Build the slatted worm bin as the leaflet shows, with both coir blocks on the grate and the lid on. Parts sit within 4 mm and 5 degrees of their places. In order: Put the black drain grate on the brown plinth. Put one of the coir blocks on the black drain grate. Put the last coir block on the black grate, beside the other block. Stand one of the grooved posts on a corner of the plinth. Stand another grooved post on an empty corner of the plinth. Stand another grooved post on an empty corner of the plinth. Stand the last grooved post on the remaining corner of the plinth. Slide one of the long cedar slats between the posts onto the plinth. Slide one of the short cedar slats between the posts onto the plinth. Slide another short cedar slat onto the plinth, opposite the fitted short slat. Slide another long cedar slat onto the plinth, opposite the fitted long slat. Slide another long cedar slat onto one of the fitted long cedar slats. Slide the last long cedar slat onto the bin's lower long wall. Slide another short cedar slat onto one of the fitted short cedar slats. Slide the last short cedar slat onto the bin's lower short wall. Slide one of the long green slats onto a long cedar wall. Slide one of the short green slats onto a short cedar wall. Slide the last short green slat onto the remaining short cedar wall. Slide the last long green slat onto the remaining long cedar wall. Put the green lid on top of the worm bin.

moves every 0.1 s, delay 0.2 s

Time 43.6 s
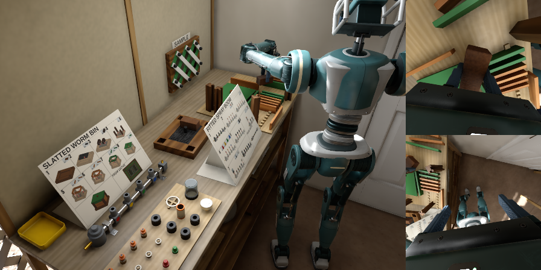C536 R681624644500600501600500495110e738583597 L590714690501600501542500409045e555646627

L467487467499482500500
L467486468499482500500
L467485468499482500500
L467486467499482500500
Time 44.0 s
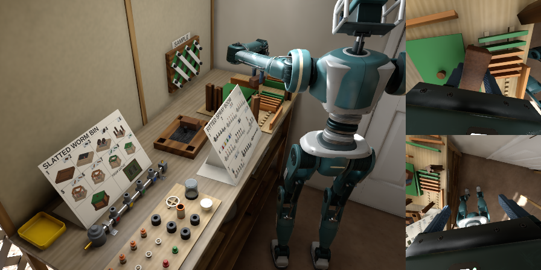C536 R681624644500600501600500495110e739582597 L576708675501600501565500424045e537642614

L467487467500482500500
L467486467500482500500
L467486467499482500500
L467486468499482500500
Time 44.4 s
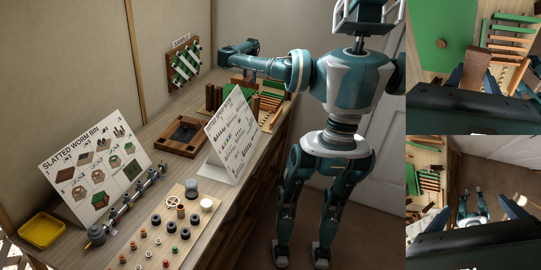C536 R681624644500600501600500495110e739582597 L561702661501600501583500445045e525639598

L467486468499482500500
L467486467499482500500
L468487467500482500500
L468487468500482500500
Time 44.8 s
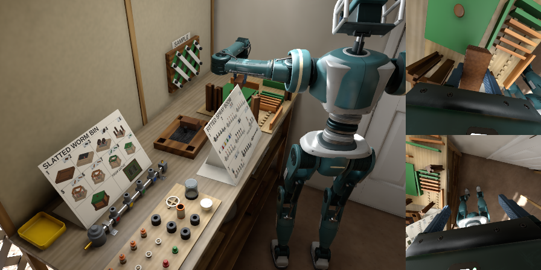C536 R681624644500600501600500495110e739582597 L547696646501600500595499469045e518639579

L467487468499483500500e498505461
L467491468499483500500e500507462
L468496467500482501500e502507461
L468498467500482501500e504507464
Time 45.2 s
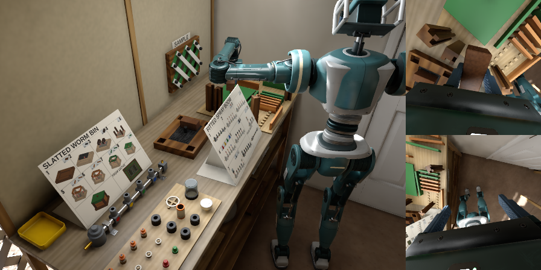C536 R681624644500600501600500494110e738583597 L533690632501600500600499496045e516640561

L468500467499482500500
L467504468499482500500
L467507469500483500500
L468511469500483500500
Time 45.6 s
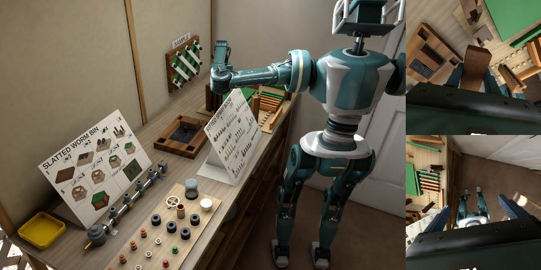C536 R681624643500600501600500495110e738583597 L519690617500600500597500524045e517643545

L468515467500482500500e510506472
L468516467500482501500
L467516467500482501500
L467516467500482500500
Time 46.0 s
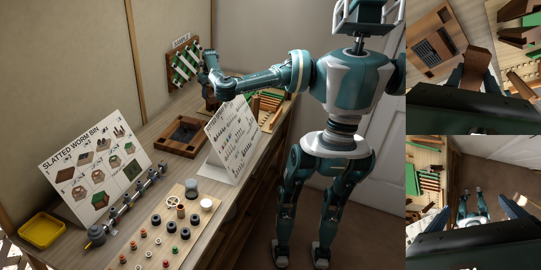C536 R681624644500600501600500495110e738583597 L505695603501600500587499549045e521644532

L467516467500482500500e508505485
L467516467500482500500e507507488
L468515468499483501500
L468515468500483501500
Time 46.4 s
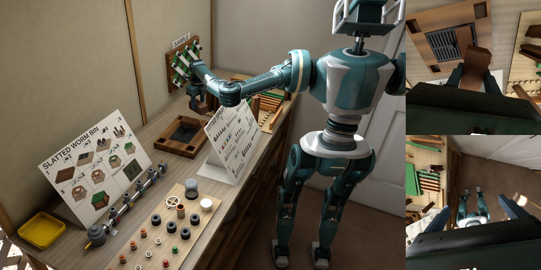C536 R681624644500600501600500495110e738583597 L490702589501600501571499571045e525646523

L469516468500483500500
L471517470500484500500e501506499
L475518475500486501500e500508501
L484515484500491501500
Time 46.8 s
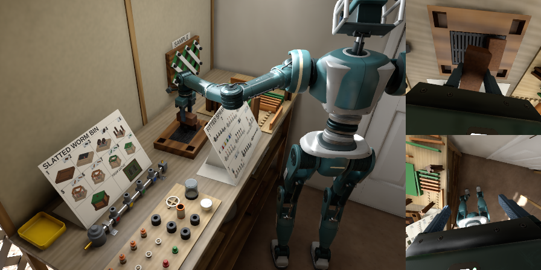C536 R681624644500600501600500495110e738583597 L476709575501600501550499587045e527647520

L493512493500496501500
L498510498
L499510500
L500509500
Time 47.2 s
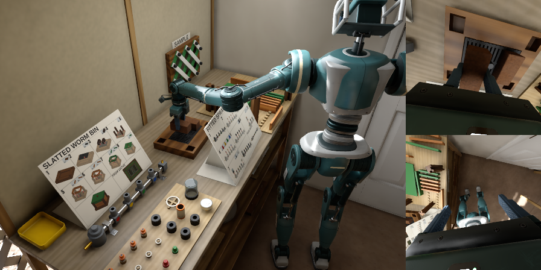C536 R681624644500600501600500495110e738583597 L471716569500600501539499592045e527650520

L500508500
L500505500
L500502500
hold
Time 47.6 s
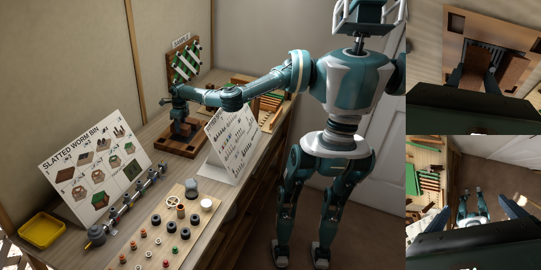C536 R681624644500600501600500495110e738583597 L470720569500600501540500592045e527651521

hold
L500505500
L501510501
L501510501
L500507500
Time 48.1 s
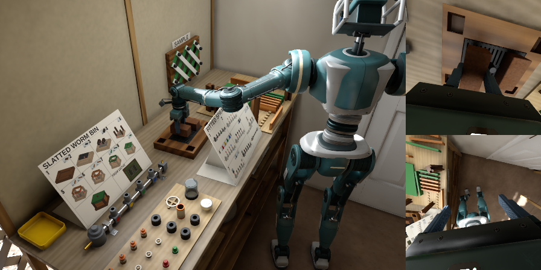C536 R681624644500600501600500495110e738583597 L470721569500600501540499592045e527651521

L500507499e499505502
L500508500e500507502
L500507500
L500506500
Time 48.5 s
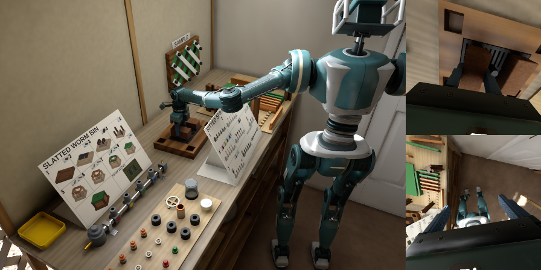C536 R681624644500600501600500495110e738583597 L471725569500600501540499592045e527652522

hold
hold
hold
hold
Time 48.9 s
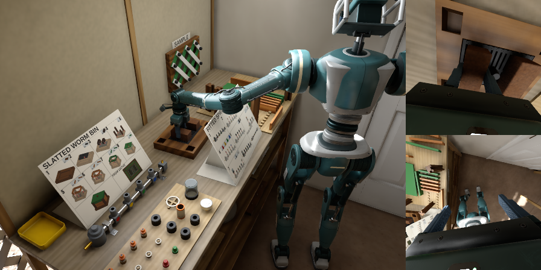C536 R681624644500600501600500495110e738583597 L470728569500600501540499592045e527654522

L500500500500500499510
hold
L500500500
hold
hold
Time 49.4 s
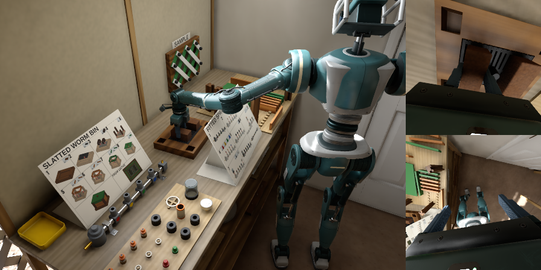C536 R681624644500600501600500495110e738583597 L470728569501600501540499592045e527654523

hold
L500495500
L500485500500500501500
L501477502
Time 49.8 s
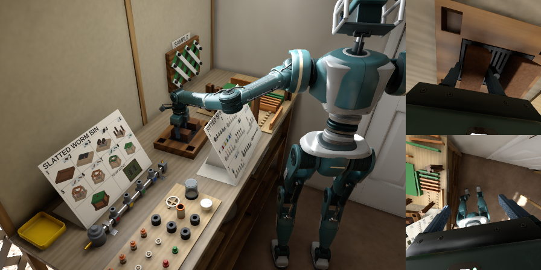C536 R681624644500600501600500495110e738583597 L471727569501600501540499592055e527654523

L502474504
L506476512500502500500e499495500
L511479524500503500500
L516482534500504500500
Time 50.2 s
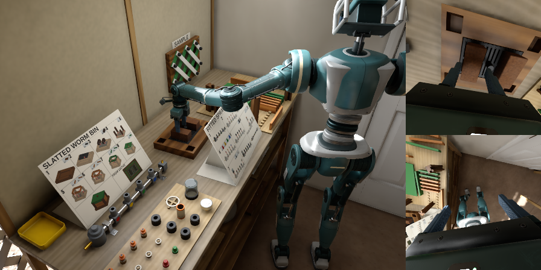C536 R681624644500600501600500495110e738583597 L471717570499600501540500592055e527650521

L519484539500505499500
L520484541500506499497e491496517
L520484542500506500500e491499519
L520484542500505500500e490499523
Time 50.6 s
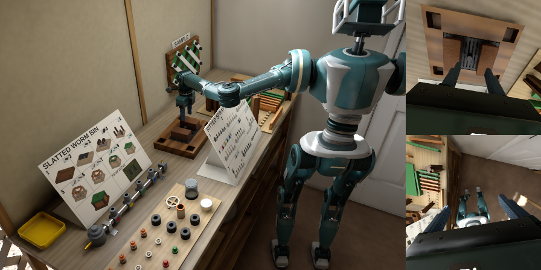C536 R681624644500600501600500495110e738582597 L478710585500600501546499589055e525648525

L520484543500505499500
L520484542500506499500
L520485541500506500500
L520485542500505500500
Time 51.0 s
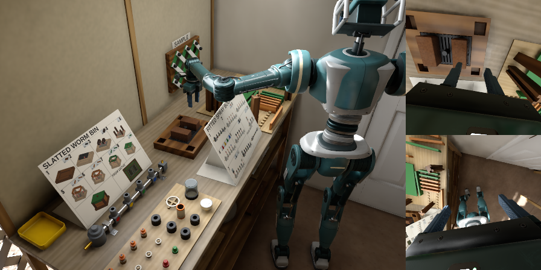C536 R681624644500600501600500495110e738583597 L487702604500600500554499584052e520646534

L520484542500505500500
L520484542500505500500
L520484541501506500500
L520485541501506500500
